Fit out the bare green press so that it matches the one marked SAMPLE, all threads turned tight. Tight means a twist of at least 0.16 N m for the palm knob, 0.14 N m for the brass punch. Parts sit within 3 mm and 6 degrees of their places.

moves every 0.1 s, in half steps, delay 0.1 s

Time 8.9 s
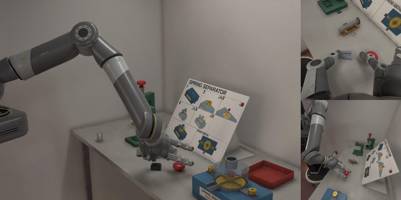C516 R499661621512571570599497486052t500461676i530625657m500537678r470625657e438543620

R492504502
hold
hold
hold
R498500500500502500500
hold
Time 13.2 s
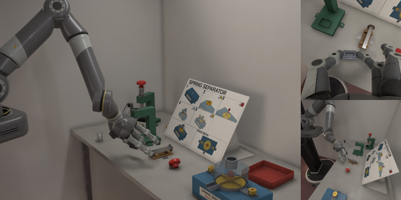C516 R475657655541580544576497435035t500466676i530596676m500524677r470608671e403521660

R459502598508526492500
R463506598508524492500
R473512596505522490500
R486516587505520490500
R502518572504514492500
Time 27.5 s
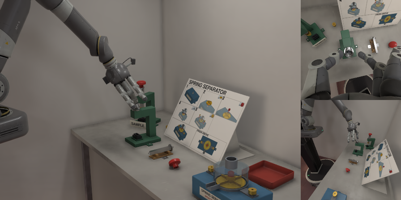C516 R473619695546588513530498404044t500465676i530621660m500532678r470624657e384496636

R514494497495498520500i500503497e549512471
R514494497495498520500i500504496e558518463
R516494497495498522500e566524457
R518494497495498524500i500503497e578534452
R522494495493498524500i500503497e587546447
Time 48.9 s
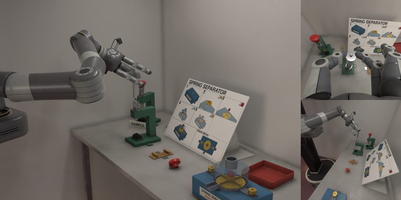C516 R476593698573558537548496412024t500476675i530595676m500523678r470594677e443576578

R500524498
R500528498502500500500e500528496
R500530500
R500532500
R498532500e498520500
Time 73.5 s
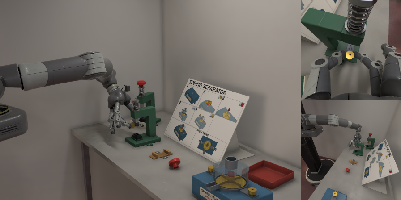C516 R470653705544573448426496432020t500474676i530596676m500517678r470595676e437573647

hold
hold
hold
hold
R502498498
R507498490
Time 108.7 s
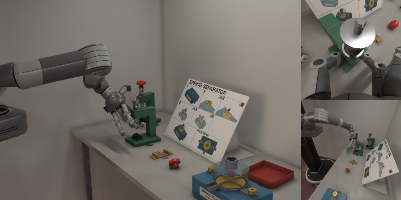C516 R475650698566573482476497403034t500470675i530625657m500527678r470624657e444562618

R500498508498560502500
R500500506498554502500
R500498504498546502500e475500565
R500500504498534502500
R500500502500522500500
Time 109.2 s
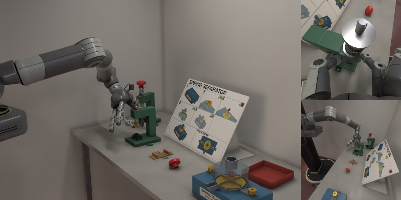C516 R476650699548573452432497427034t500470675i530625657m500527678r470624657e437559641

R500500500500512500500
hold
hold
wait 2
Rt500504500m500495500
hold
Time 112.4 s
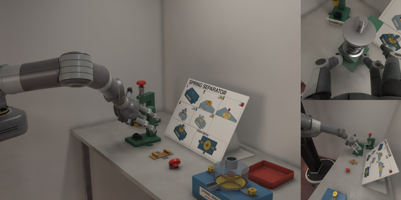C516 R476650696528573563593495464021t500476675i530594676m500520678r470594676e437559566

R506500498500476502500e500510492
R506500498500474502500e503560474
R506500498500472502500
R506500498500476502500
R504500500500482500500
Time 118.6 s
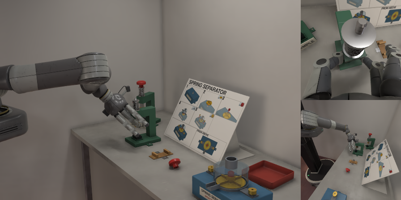C516 R476650697566573518531496405020t500477676i530604672m500520678r470605671e446566596

R504500492502438502500r500493503e476512391
R504502492502440500500e473506403
R504502492500442502500i500496501r500496502e474494421
R504502492500446502500
R506502492502452502500
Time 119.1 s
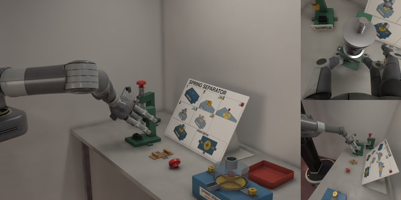C516 R476650697545574550577496437020t500477676i530596676m500520678r470596676e440568570

R506502494502458502500e485458481
R506502496500468502500
R504502496500476502500
R504502496500480502500e493442522
R506500494500482502500
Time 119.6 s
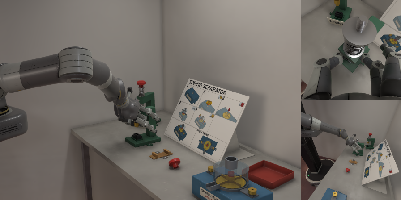C516 R476650697526573563594496465020t500477676i530594676m500520678r470594677e437557567

R506500496500482500500e497472512
R508502496500480500500e503528488
R508500496500476500500e506578464
R508500496500474502500
R508500496500476502500
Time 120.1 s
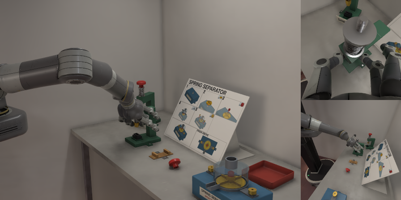C516 R476650697513573567599496486020t500477676i530594676m500520678r470594677e437558566

R506500496500482500500
R506500496500490500500
hold
hold
R500500500500500500500
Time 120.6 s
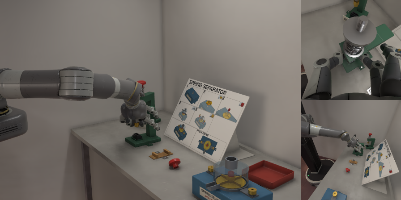C516 R476650697504573568600495498020t500477676i530594676m500520678r470594677e437571562

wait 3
Rm500489496
R504500496t500504499m500495499
R506500496500502502500t500499500m500501500
R504500496498512502500t500498500m500502500
R502502496498522500500t500498500m500503500
R500500498500522498500t500497500m500504500
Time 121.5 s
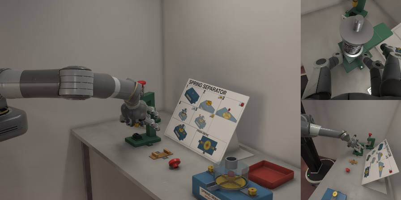C516 R477650696506573568600497494024t500475677i530594676m500521678r470594677e437569563

R498500500500520500500t500496499i500510495m500505500r500510495
R498500500500520500500i500516492r500517491
R496500500500520500500i500522488r500520488e494432538
R494498500500518500500i500516490r500516489
R496502500500520500500t500501500i500513490r500514489
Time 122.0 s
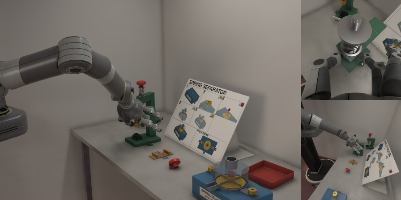C516 R477650696520573565597496474033t500470676i530610668m500526678r470609669e436549571

R496502502498526500500t500501500i500508493r500510492
R498500502500532500500i500506495r500507495
R498496502500534500500
R498498502500538500500i500502498
R496500504500546498500i500501499e517544519
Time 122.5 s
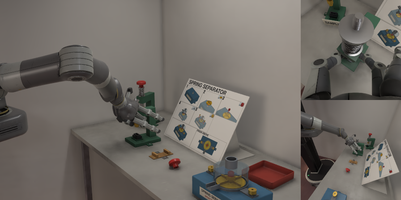C516 R476650696535573558587497451033t500471676i530624658m500527678r470625657e437557568

R494500506500552498500
R494500506500558500500e525520567
R496500506498560500500
R494502506498562498500e523494603
R496502506498562498500
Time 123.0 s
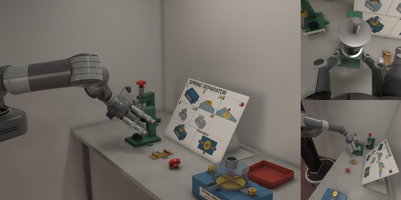C516 R476650697559573534553498415033t500471676i530625657m500527678r470624657e443563581

R496502508496562500500
R496500508496562500500e500478622
R498500506496562500500e492482617
R498502506496562500500
R500500508498562500500e478482613
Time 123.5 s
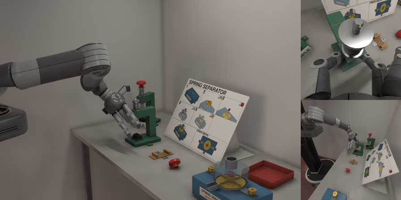C516 R476650697568573496497498400033t500471676i530625657m500527678r470624657e444559612

R498498508498562500500e475490601
R500500506498560502500e473494594
R500500506498556502500
R500498506498548502500e475504567
R500500504498538500500
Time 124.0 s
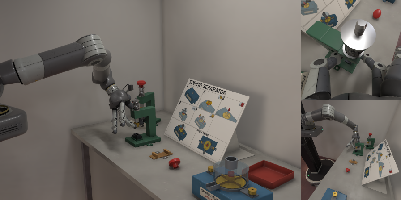C516 R476650698555573460443497418033t500471676i530625657m500527678r470624657e438556638

R502500500498526500500
R500500502500516500500
hold
R500500500
hold
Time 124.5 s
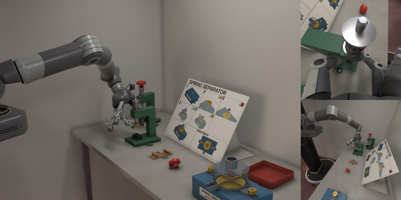C516 R476650699544573448426497433033t500471676i530625657m500527678r470624657e434558646

hold
Rt500505500m500495500
hold
Rt500505500m500495500
Rt500505500m500494500
R500500498500490500500t500505500m500499500
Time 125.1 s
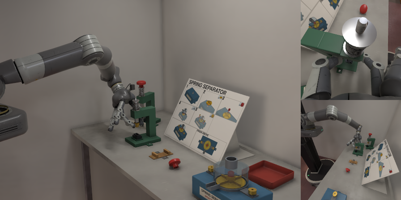C516 R476650699544573448426497432024t500475676i530625657m500523678r470624657e434557646

R498500496500478500500t500501499i500499501m500496498e513496471
R498500494500462500500t500503498i500496504m500491496r500498502
R498500494500450500500t500506497i500493506m500487495r500493506e526496431
R496500494500444502500i500493506r500492507
R496500494500440502500t500507498i500492506m500490497r500492507e528506412
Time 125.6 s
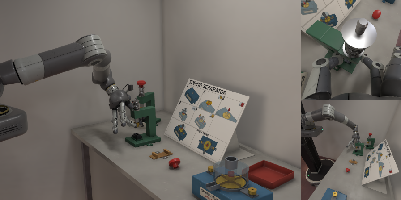C516 R476650698559573465452496412020t500476675i530620661m500519677r470621661e438556636

R498500492500440500500i500492506r500492506
R498500492502440500500i500492506m500491497r500492506e523518395
R498500492502440500500i500492505r500493505e518526389
R500500492500440500500t500508497i500492505r500494504e512528383
R500500492500438500500i500493504r500498501e502524384
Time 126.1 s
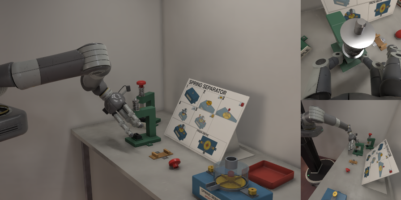C516 R476650698568573503508496400020t500476676i530608670m500519677r470609669e445560609

R500500492502438502500i500492504r500499501e494524380
R502500492502440502500t500507498r500498501e486520385
R504500492502440500500t500508497i500494503r500497502e480518391
R504500492500440502500i500494503r500498501e475504401
R504502492500440502500r500498501
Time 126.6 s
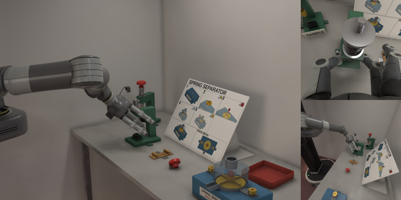C516 R476650697556573539561495421020t500476675i530598675m500519677r470605672e443566580

R504502492502446502500
R506502492502452502500t500507498r500498501
R506502494502458502500e485456485
R506500494502472502500r500498501
R504500494500482502500
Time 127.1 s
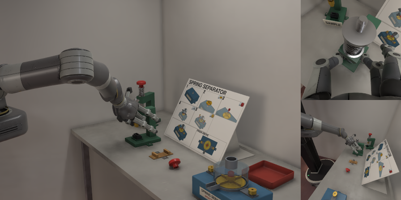C516 R476650697532573560590496457020t500476676i530595677m500519677r470603673e437558567

R504502496500484502500t500508497r500498501
R502502496500486502500
R502502494498486502500r500498501
R506500494498486500500
R508500496500488500500
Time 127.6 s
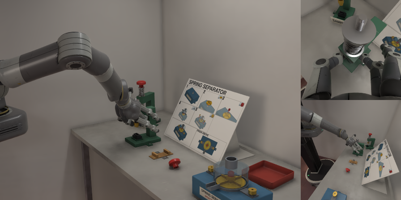C516 R476650696522573564596496472020t500477675i530595677m500520677r470601674e436547572

R508500496500484500500m500491497r500498501e505530484
R508500496500478500500e508572454
R508500496500474502500e510592453
R508500498500478502500e506578466
R506500498500484500500
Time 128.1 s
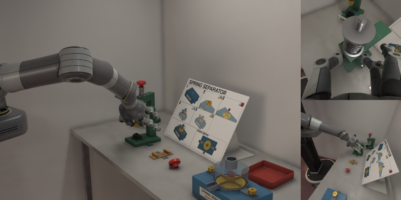C516 R477650696509573568600496491020t500476675i530595677m500519677r470599675e437557567

R506500498500490500500
hold
R504500498500500502500
hold
Rm500493498r500499500
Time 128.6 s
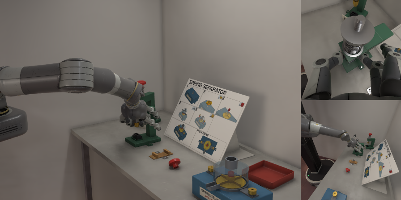C516 R477650696504573568600496498020t500476675i530595677m500519677r470599675e437565564

Rt500503499m500497499
Rt500499500m500501500r500501500
R502500498500508500500t500498500m500502500r500501500
R500502498500520500500t500497500m500503500
R498500500500522500500t500497500m500504500
R500500500500516500500
R500500500500512500500e497462522
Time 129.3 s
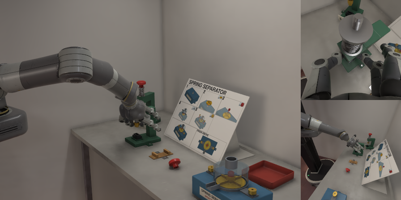C516 R477650696512573567599496487027t500472676i530595677m500522677r470599675e436555568

R500500500500510500500
R498500500500510500500
R496504502498510500500e492442546
R486516505496508502500e488422583
R488514501498508502500i500506497m500501500r500505497e474396621
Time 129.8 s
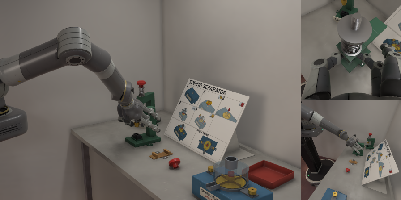C516 R477651696519573566597496476030t500471676i530595677m500524677r470599675e435542576

R506490498500512498500i500515492m500502500r500512492e459392628
R508482498500512498500i500516491r500513492e461424598
R504492498500512500500i500516490r500515490e471456568
R502500500500514500500i500514490m500501500r500513490
R498498502500520498500i500512491r500511492
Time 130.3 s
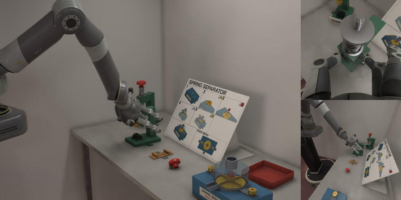C516 R476650696525573563594497467032t500471676i530611668m500526678r470612667e427520603

R496498502498528498500
R498498502498530498500i500504496r500504497
R498500502498530500500i500503498
R498500500498528500500r500501499
R496500500498526498500
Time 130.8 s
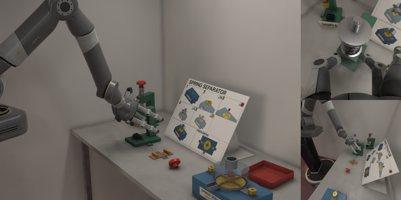C516 R476650696539573556583497445032t500471676i530623659m500526678r470624658e416512626

R496500502500524498500i500501499e467494554
R496502502498524500500r500503498
R498504500498524500500e459498562
R496504502498522500500r500502498e448502577
R496504502498520500500e438504585
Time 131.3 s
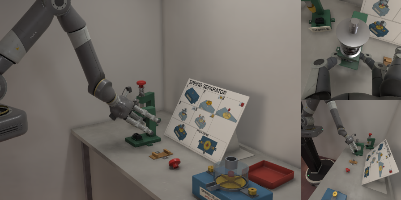C516 R476650696551573545568497427033t500471676i530625657m500526678r470624658e406510641

R496502502498518500500e434510586
R498502502498518498500e430516584
R498502502498518498500e430520578
R498500502498518500500e430524572
R498500502498520500500e431526568
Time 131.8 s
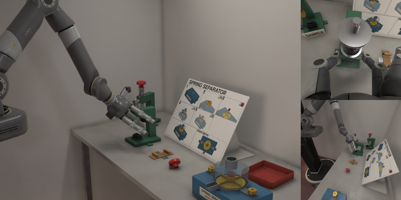C516 R476650697558573535554497416033t500471676i530625657m500526678r470625657e390513662

R498500502500522498500e429532566
R498502502500526498500
R498502504498532498500
R498500504498534498500
R498500506498536498500
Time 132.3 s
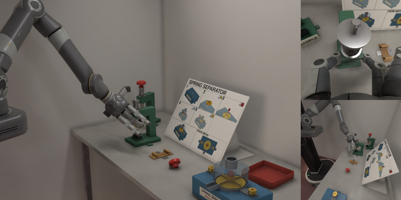C516 R476650697565573521534497406033t500471676i530625657m500526678r470625657e370522680

R500502504498540500500
R500500504498536500500
R500500502498526498500
R500502500500516498500
R498502500500506500500
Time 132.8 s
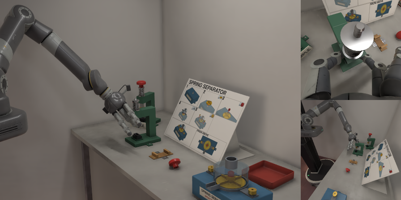C516 R476650698568573499502497400033t500471676i530625657m500526678r470625657e358531687

hold
hold
hold
Rt500505500m500496500
hold
Rt500505500
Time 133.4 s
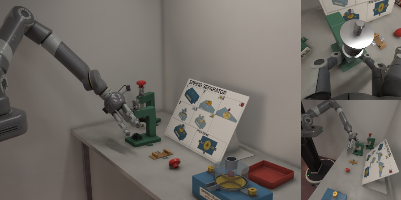C516 R475650698568573497500497400029t500473676i530625657m500525678r470625657e358531688

Rt500505500m500496500
Rt500501500m500496501
R502500498500498500500t500499500
R502500498500490500500t500501500m500499500
R502500496500480500500t500509497i500497503m500490496r500497503e498498498
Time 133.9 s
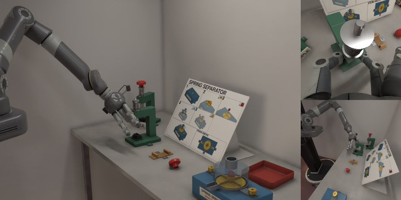C516 R475650698568573498501497400023t500475676i530625657m500520679r470625657e358531688

R500500496500464500500t500516494i500493506m500480491r500493506
R500500494500448500500t500521492i500493506m500473487r500493506e493516510
R500500492500444500500t500519492i500492506m500474488r500492506
R501500490500442500500i500492506m500474488r500492506
R503500490500440500500i500492506r500492506e558504495
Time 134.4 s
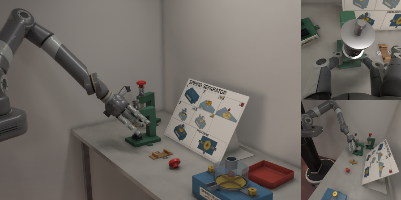C516 R476650697563573526541496409018t500478675i530616664m500519677r470616664e358534689

R503500490500440500500i500492505r500492505e583486478
R505500490502442502500t500519493i500492505r500492505e591488473
R505500490502444502500i500492505r500492505e589496471
R506500492500452500500i500492505r500492505
R506500492500460500500i500492504
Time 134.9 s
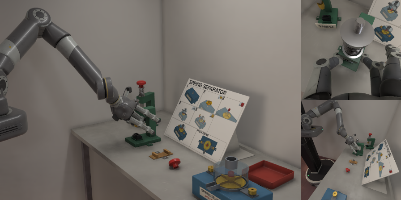C516 R476650697541573555582496443018t500477676i530604672m500518677r470604672e377533685

R506500494500472500500
R504500494500482500500
R502500494500486500500t500520492i500496501m500475489
R504500494500490500500
R504500494500492500500
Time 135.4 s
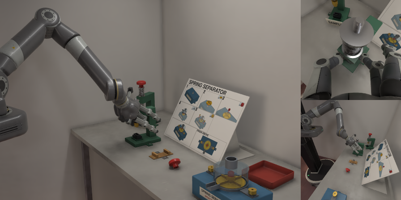C516 R476650697528573562592497461018t500477676i530596676m500518677r470600675e388533680

R504500494498494498500
R504500494498494498500
R502500494500494498500
hold
hold
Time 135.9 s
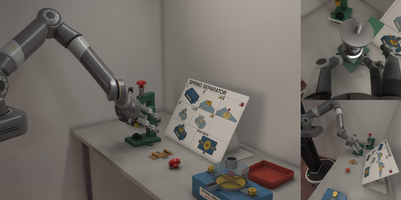C516 R476650697526573563594497466018t500477676i530594676m500518677r470600675e390533679

hold
R500500500500500500500
hold
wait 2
R500500500500500500500
hold
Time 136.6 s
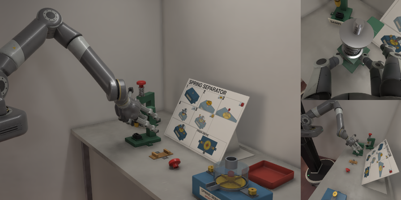C516 R476650697526573563594497465018t500477676i530594676m500518677r470600675e390533679

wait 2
Rt500514495m500482494
Rt500504499m500495499
Rt500499500m500501500
Rt500498500m500502500
Rt500497500m500503500
Rt500496500i500502499m500504500r500502499
Rt500495499i500516492m500505500r500513492
Rt500497499i500520489r500514491
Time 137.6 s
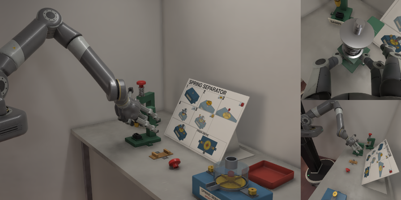C516 R476650697526573563594497465026t500474676i530594676m500522677r470600675e390533679

Rr500513491
Ri500516489r500512491
Rr500511491
Ri500509493r500509493
hold
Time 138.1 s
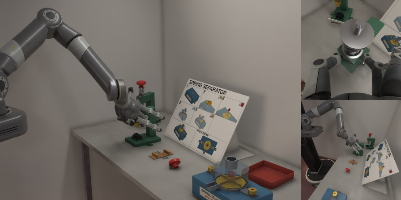C516 R476650697526573563594497465032t500471675i530621660m500526677r470619662e390533679

Rm500501501
Ri500501499
R500500498500502500500
R500498492498506498500
R499498488498516498500
